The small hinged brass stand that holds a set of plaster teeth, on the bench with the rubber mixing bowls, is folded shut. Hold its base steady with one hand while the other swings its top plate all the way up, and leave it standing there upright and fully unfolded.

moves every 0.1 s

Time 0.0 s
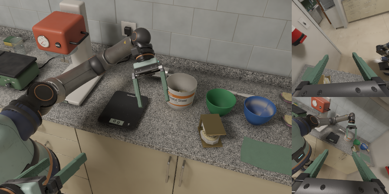C542 R458616330526547584593466490080e420647248 L507645403518557420405533502080e448658477

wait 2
L500499498499500500500
L501497494497500499500
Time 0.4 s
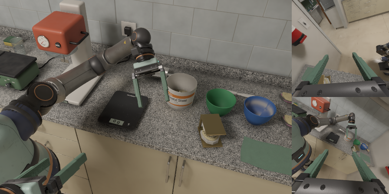C542 R458616330526547584593466490080e420647248 L507645403518556419406533502080e448658477

L502495490495501498500e500500500
L503493487493501498500e500499500
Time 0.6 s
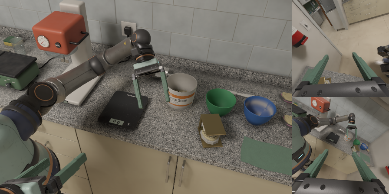C542 R458616330526547584593466490080e420647248 L507644401518553417406534501080e448658477

L504490484491501497500e500500500
L504488480489501497500e500501500
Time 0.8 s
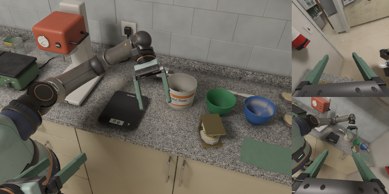C542 R458616330526547584593466490080e420647248 L508642398518547414407536500080e448658477

L505486479487500496500e500500500
L506483479486499496500e500500500
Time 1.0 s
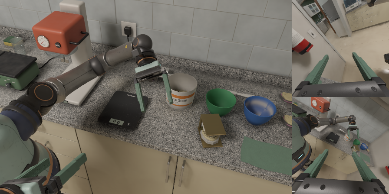C542 R458616330526547584593466490080e420647248 L509639393519539410408538497080e448658477

L508481479484498497500e500500500
L510480479482497498500e500500500
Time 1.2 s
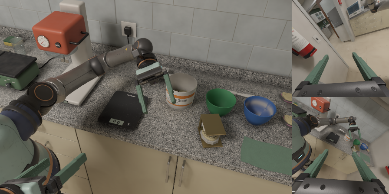C542 R458616330526547584593466490080e420648248 L511635389522528406409540491080e448659477

L512479481481495498500e497500502
L514479485481494498500e498501501
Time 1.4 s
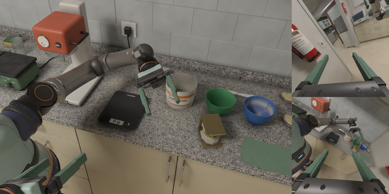C542 R458616330526547584593466490080e420647248 L514631384525514404410539482080e448659477

L517481489481492500500e498502501
L521483493480490501500e500501500
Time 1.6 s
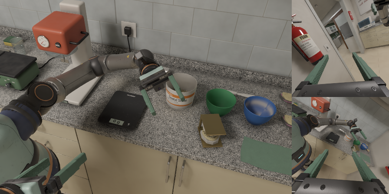C542 R458616330526547584593466490080e420647248 L516628382529504404411538475080e448659477

L524486497480487502500e498502501
L528491503481484504500e498502501
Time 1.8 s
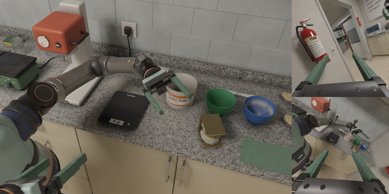C542 R458616330526547584593466490080e420647248 L521624381537490408413532462080e448659477

L530498509483483506500e498502501
L532505515485481507500e498502501
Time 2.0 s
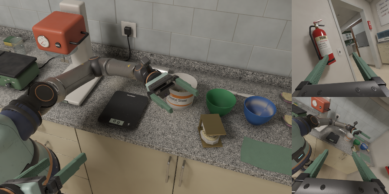C542 R458616330526547584593465490080e420647248 L527623382548480415418523448080e447660477

L533512519487479509500
L532520523489479511500
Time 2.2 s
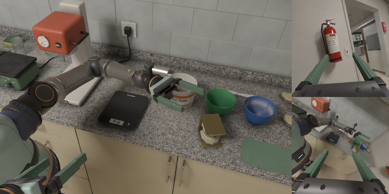C542 R458616330526547584593466490080e419647248 L534625386562474425425512434080e447660477

L531528527491478512500e499501501
L527536530494477512500e500505499
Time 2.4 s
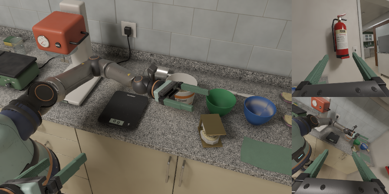C542 R458616329526547584593465490080e419647248 L543632393578476442440498420080e447660477

L523543532496477514500
L517546533498477515500
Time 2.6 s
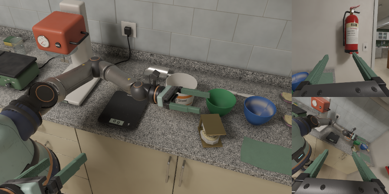C542 R458616330526547584593466490080e420647248 L548641399589483457455490411080e447661477

L511547533501478515500
L506549533503479515500
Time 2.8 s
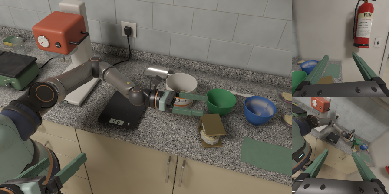C542 R458616330526547584593466490080e420647248 L550649405594490469467486406080e446661478

L501548533503481515500
L496547531504482515500
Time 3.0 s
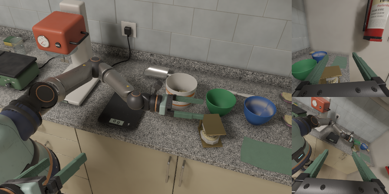C542 R458616330526547584593466490080e420647248 L550662414599505486487486402080e446661478

L492543529505484514500
L489538525505486513500
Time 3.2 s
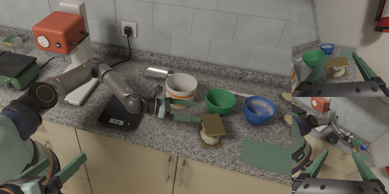C542 R458616330526547584593466490080e420647248 L548672420599516499500489401080e446662478

L489532523505488511500
L489527519505490509500e501497500
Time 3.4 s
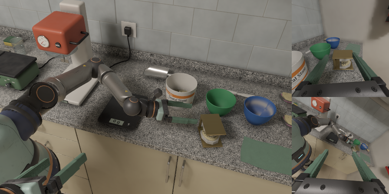C542 R458616330526547584593466490080e420647248 L546677424597522506508492401080e446662478

L490522515504492508500e501498500
L491515512503494506500
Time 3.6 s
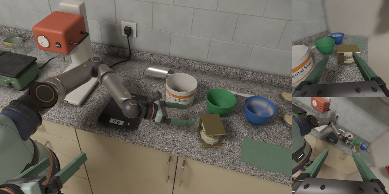C542 R458616330526547584593466490080e420647248 L543684428595529515516497401080e446661478

L494511508502496504500
L497505505501498502500
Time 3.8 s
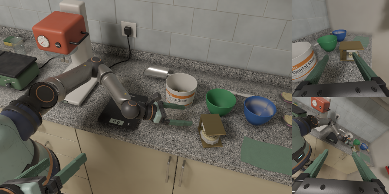C542 R458616330526547584593466490080e420648248 L542686430593532518520499402080e446661478

L499502501501499501500
L500500500
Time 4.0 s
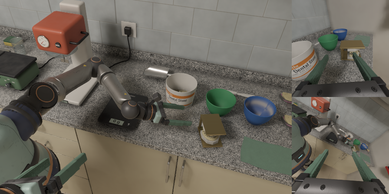C542 R458616330526547584593466490080e420647248 L541687431593532519520500402080e446661478

hold
hold
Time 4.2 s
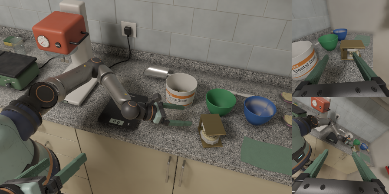C542 R458616330526547584593466490080e420647248 L541687431593533520521500402080e446662478

L502501500500501500460
L505503501500502500460
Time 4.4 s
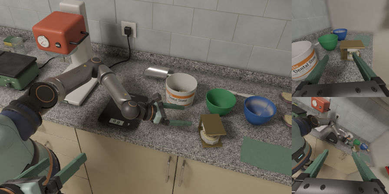C542 R458616330526547584593466490080e420647248 L542687431593532519520500402075e446662478

L506505502500502500460
L506505501499502500460
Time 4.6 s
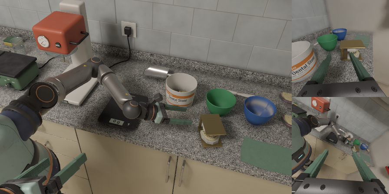C542 R458616330526547584593466490080e420647248 L543688431593533518519500402061e446661478

L507505501499503500463
L507506501500503500500
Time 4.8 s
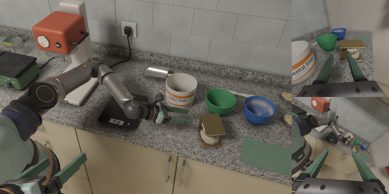C542 R458616330526547584593466490080e420647248 L545689431593533515516500401039e445661478

L507506501500503500500
L508507501500503500500
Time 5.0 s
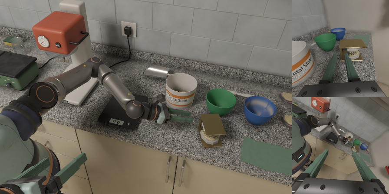C542 R458616330526547584593466490080e420647248 L546690431594533513514500401021e445661478

L509507502500503500500
L510508502500504500500
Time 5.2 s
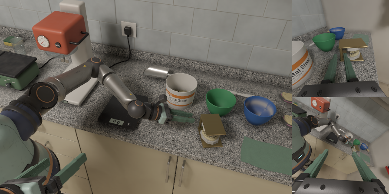C542 R458616330526547584593466490080e420647248 L548692432594533511512500401020e445662478

L510508502500504500500
L511508502500503500500
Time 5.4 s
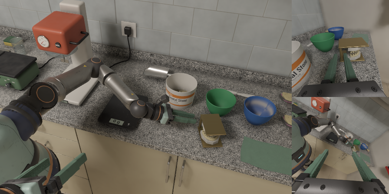C542 R458616330526547584593466490080e420647248 L550694432594533508509500400020e445662478

L516508501500502500500
L521509501
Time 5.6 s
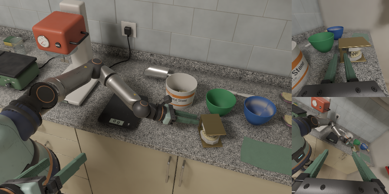C542 R458616330526547584593465490080e420647248 L554695433594533507508500400020e446663477

L525509501
L527509501
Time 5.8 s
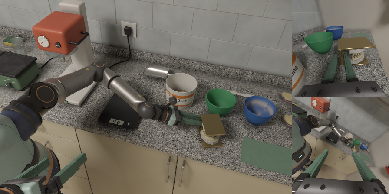C542 R458616330526547584593466490080e420647248 L558697433594533507507500400020e449666475

L525509501
L523508501
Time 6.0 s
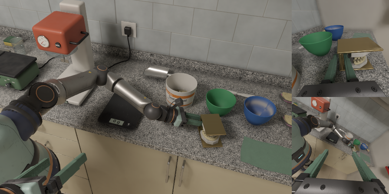C542 R458616330526547584593466490080e420647248 L565699433594533507507500400020e452669472

L521507502
L518507501
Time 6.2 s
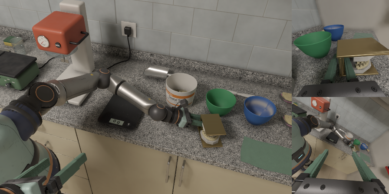C542 R458616330526547584593466490080e420647248 L570701434594532507507500400020e454671469

L515505501
L512504501500500500480
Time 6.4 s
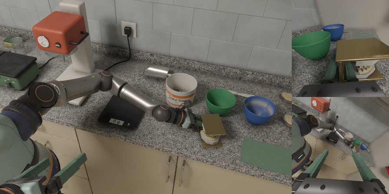C542 R458616330526547584593466490080e420647248 L572702434594532507507500400020e456672467

L507502501
L503501500
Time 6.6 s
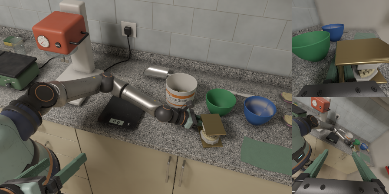C542 R458616330526547584593466490080e420647248 L575703434594533507507500400014e457673466

hold
hold
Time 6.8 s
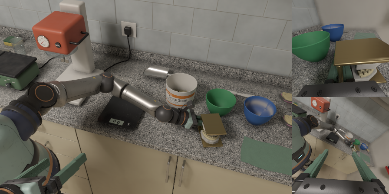C542 R458616329526547584593465490080e420647248 L575703434594533507507500400010e457673466

hold
hold
L501495501
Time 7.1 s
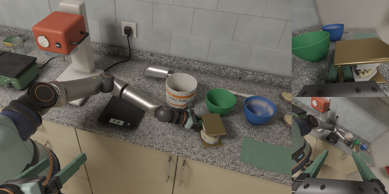C542 R458616329526547584593466490080e420647248 L575703434594533507507500400010e457673466

L501489501
L500484500
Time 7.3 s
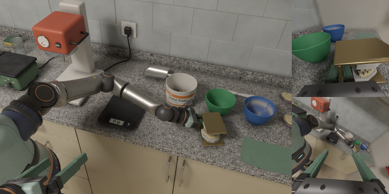C542 R458616330526547584593466490080e420648248 L575701435594533507507501400010e457672466

L499484498
L499489499
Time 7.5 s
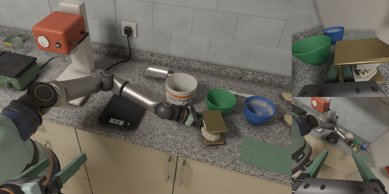C542 R458616330526547584593466490080e420647248 L575698434594532507507500400010e457671467

hold
hold
L500498499498500500500
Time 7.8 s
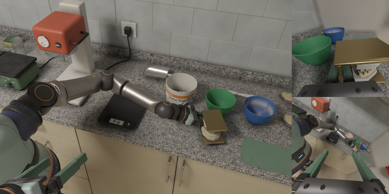C542 R458616330526547584593466490080e420647248 L575698434594532507507500400010e457670467

hold
hold
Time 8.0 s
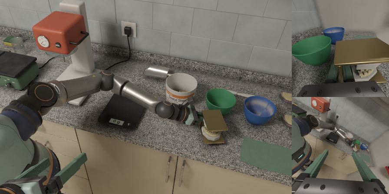C542 R458616330526547584593466490080e420647248 L575698434594533507507499400010e457670467

L499498500
hold
R502504501500501501481 L496498496499501500500
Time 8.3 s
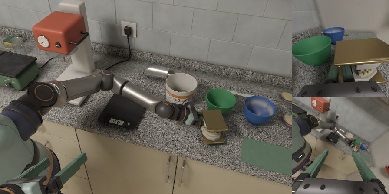C542 R458616330526547584593466490080e420647248 L575697434594533507507499400010e457670467

R507512504500502502500 L489498489499503500500
R512520506501502503500 L483497482499504500500
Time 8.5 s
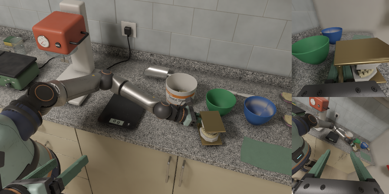C542 R460619331527547584594468489063e420649248 L572697431594533504504499400010e456670468

R515526508501503504500 L478496477499505500500
R519531509500504505500 L475496473499507500500
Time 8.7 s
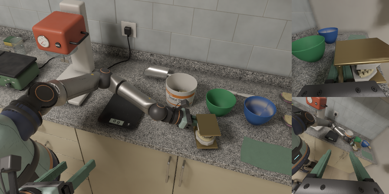C542 R463624332527548584595470487061e420652248 L569697427595532501501499400010e455670469

R521535511501505505500 L471496470499508500500
R524539512501505505500 L468496466499508500500
